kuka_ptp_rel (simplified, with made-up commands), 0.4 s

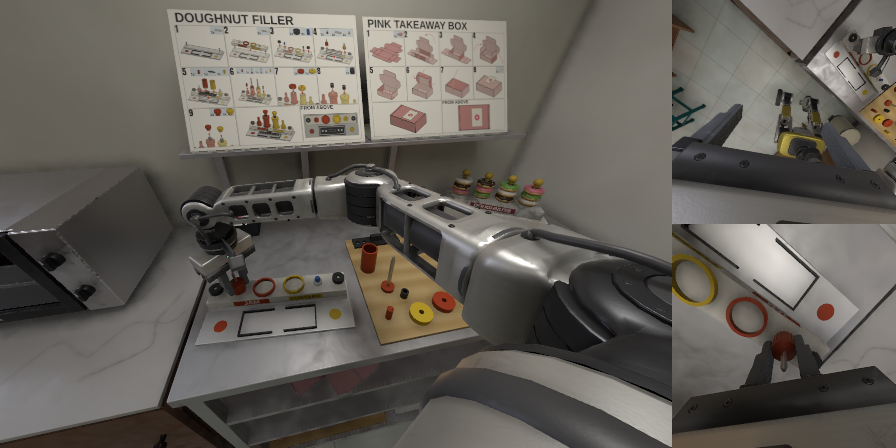R joints 81 19 -89 73 -98 85 36, 517 -77 69, 0 0 -100, -32 95 0, 29. L joints 160 39 -120 94 -38 107 -131, 330 200 468, 0 0 -100, 0 -100 0, 110. Torso joints 438. Base. Head -38 36. Camera 109 -53 487, 64 -49 -59, -61 -79 0

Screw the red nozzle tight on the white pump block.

R: PTP_REL {A1 -1.22, A2 -0.07, A3 1.95, A4 -0.08, A5 -1.50, A6 1.17, A7 47.30}
R: GRIP(0.3)
